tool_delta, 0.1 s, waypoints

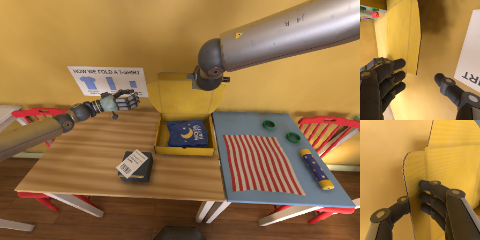R 85 302 553, 2 48 88, -3 88 -48, 2, tips 0 -13 145, 23 7 146, 0 7 145, -23 7 145. L -229 401 556, 85 -1 53, -53 0 85, 50, tips 0 34 145, 23 -33 146, 0 -33 147, -23 -33 146. Base. Head 2 46. Camera 632, 0 72 69, 100 0 0

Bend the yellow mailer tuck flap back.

R500519503520501500498t500510496i500498499m500498500r500498499 L501500501500500500501t500501500i500500501m500500500r500500500 B500500500 E495504
